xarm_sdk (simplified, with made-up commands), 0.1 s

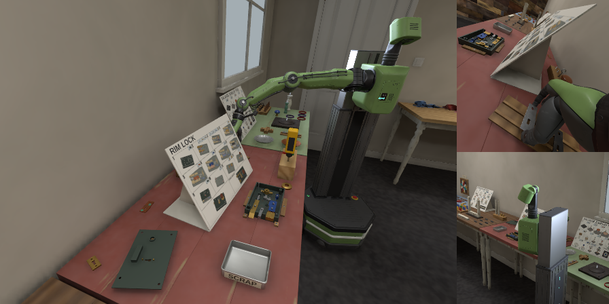R 262 -788 61, 2 11 -99, 81 -59 -5, 36, tips 15 11 124, 15 81 125, 7 45 63, -10 42 56. Base. Camera 1300 -810 550, -89 -1 -45, -3 100 3
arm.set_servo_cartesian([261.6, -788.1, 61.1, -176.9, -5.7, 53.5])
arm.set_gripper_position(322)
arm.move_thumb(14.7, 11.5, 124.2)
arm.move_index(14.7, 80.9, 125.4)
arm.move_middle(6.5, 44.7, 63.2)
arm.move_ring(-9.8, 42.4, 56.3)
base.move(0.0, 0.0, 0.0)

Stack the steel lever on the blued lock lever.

arm.set_servo_cartesian([250.6, -780.5, 85.1, -175.9, -9.2, 58.5])
arm.set_gripper_position(188)
arm.move_thumb(15.0, 20.8, 123.4)
arm.move_index(15.1, 71.9, 124.7)
arm.move_middle(6.5, 44.3, 63.2)
arm.move_ring(-9.8, 42.0, 56.5)
